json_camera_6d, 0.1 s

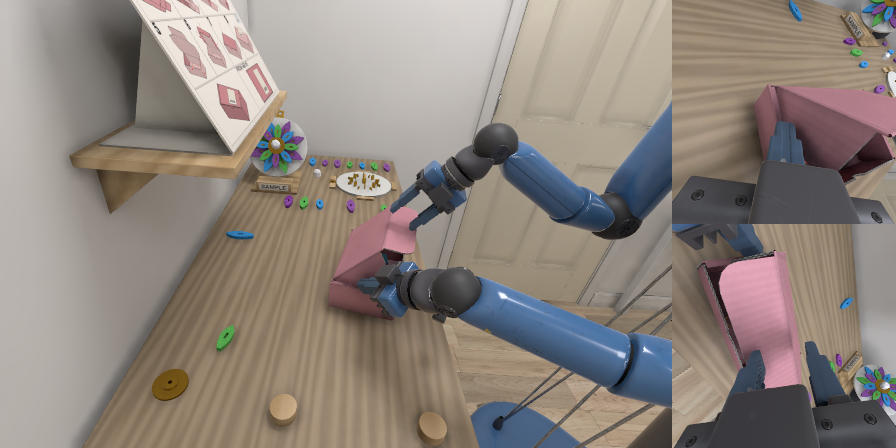R 150 -19 765, -64 57 52, -73 -65 -18, 47. L 61 128 731, -56 11 82, 59 -65 48, 0. Base. Camera 576, 7 -85 -53
{"right": {"position": [0.150, -0.019, 0.765], "rotation": [-0.237, 0.499, -0.833, -0.735, -0.654, -0.182], "gripper": 0.047}, "left": {"position": [0.061, 0.128, 0.731], "rotation": [-0.585, -0.754, -0.297, 0.591, -0.648, 0.481], "gripper": 0.000}, "base": [0.000, 0.000, 0.000]}

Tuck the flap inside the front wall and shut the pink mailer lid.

{"right": {"position": [0.146, -0.005, 0.774], "rotation": [-0.237, 0.499, -0.834, -0.754, -0.635, -0.166], "gripper": 0.047}, "left": {"position": [0.061, 0.135, 0.735], "rotation": [-0.595, -0.752, -0.284, 0.588, -0.648, 0.485], "gripper": 0.000}, "base": [0.000, 0.000, 0.000]}
